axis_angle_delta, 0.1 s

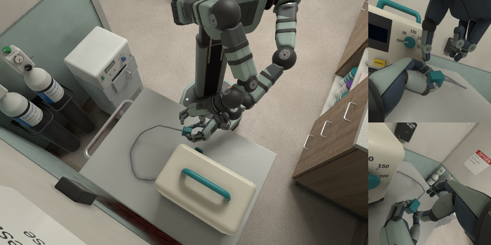R 495 -300 1085, 10 -28 -95, -40 -89 22, 52, tips 13 7 105, 20 71 105, 5 72 105, -8 34 56. L 503 -313 1020, -31 -91 -29, -91 37 -19, 20, tips 13 -24 104, 19 -56 105, 5 -56 105, -9 -36 47. Camera 850 -389 1910, -40 7 -91, 24 97 -3

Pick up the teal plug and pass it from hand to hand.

right position: 0.0 -0.1 -0.2; gripper: 5.2; thumb: 0.0 0.0 0.0; index: 0.0 0.0 0.0; middle: 0.0 0.0 0.0; ring: 0.0 0.0 0.0
left position: 0.1 0.0 0.0; rotation: 0.08 0.09 0.99 0.5; gripper: 0.6; thumb: 0.3 -2.5 -1.0; index: -0.2 1.4 -0.4; middle: 0.0 1.3 -0.5; ring: 0.0 0.0 0.0
